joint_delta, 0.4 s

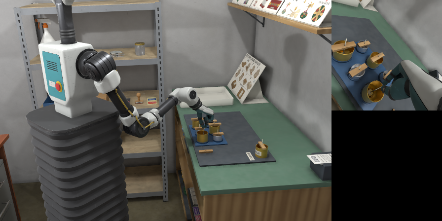R joints 20 5 89 -9 -74 22, 546 -304 108, 0 0 -100, 93 -38 0, 0, tips 15 40 124, 16 55 126, 7 44 72, -10 40 64, -22 39 58. Torso joints 428. Base. Camera -765 -1285 850, 67 64 -37, 68 -73 -3

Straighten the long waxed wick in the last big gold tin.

R500501502501498499501t500498500i500502500m500500500r500500500l500500500 B500500500
